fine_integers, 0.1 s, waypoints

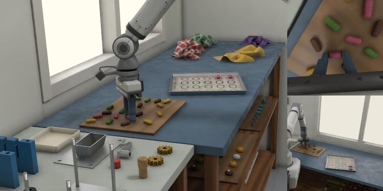R 669 -102 23, -1 0 -100, 35 -94 -1, 32. Base. Camera 609 1238 490, 1 -96 -29, -100 0 -5
66857,-10249,2303,-30863,-5614,89,3195,0,0,0

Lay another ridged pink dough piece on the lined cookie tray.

66869,-10226,2231,-30867,-5622,62,3092,-96,0,0
